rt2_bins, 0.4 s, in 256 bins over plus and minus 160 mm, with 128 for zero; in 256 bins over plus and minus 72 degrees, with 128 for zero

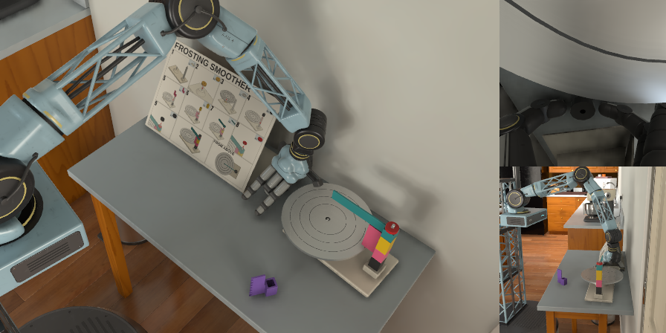R 770 -91 808, -5 18 -98, -100 -1 5, 49, tips 0 -37 159, 30 124 158, 0 35 161, -30 123 159. Base. Camera 16 -740 2026, 45 48 -76, 77 -64 6

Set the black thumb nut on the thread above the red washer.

0 128 128 128 128 128 128 189 128 132 127 128 128 128 128 124 128 128 128 128 128 128 128
